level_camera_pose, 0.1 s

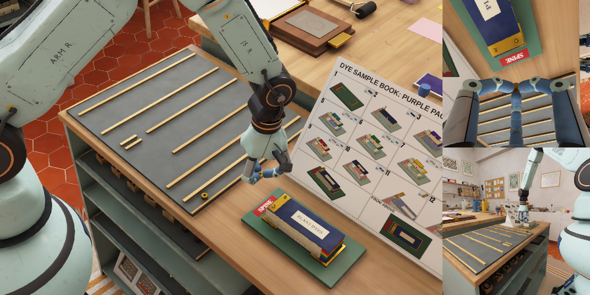R 109 802 740, 0 100 1, -99 0 11, 10, tips 0 -13 132, 11 6 132, -11 6 131. Base. Camera 880, 2 70 72, 100 -3 0
R527701435500600501401500511010t500500500i500500500m500500500 B500500500

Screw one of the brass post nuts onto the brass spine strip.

R536700429501600500400501502000t500504498i494497496m506497496
